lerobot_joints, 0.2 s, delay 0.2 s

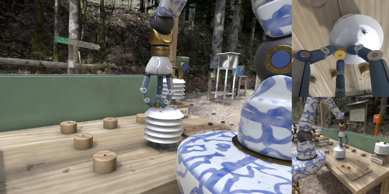R joints -8 13 -8 123 3 43 -136, 424 8 140, 0 0 -100, -70 72 0, 29, tips 0 -23 147, 20 12 146, -19 11 147. Torso joints 521. Camera -109 438 266, 80 -57 -16, -58 -82 4
{"j1.pos": -8.4, "j2.pos": 13.5, "j3.pos": -8.1, "j4.pos": 123.0, "j5.pos": 3.0, "j6.pos": 43.4, "j7.pos": -135.9, "grip.pos": 21, "thumb_x.pos": 0.0, "thumb_y.pos": -22.7, "thumb_z.pos": 147.0, "index_x.pos": 19.9, "index_y.pos": 11.5, "index_z.pos": 146.3, "middle_x.pos": -19.2, "middle_y.pos": 11.2, "middle_z.pos": 146.5, "t1.pos": 520.9}

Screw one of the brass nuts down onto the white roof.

{"j1.pos": -8.5, "j2.pos": 13.5, "j3.pos": -8.1, "j4.pos": 123.0, "j5.pos": 3.0, "j6.pos": 43.4, "j7.pos": -135.9, "grip.pos": 14, "thumb_x.pos": 0.0, "thumb_y.pos": -16.7, "thumb_z.pos": 146.0, "index_x.pos": 15.9, "index_y.pos": 9.5, "index_z.pos": 146.3, "middle_x.pos": -15.2, "middle_y.pos": 9.2, "middle_z.pos": 146.5, "t1.pos": 520.9}
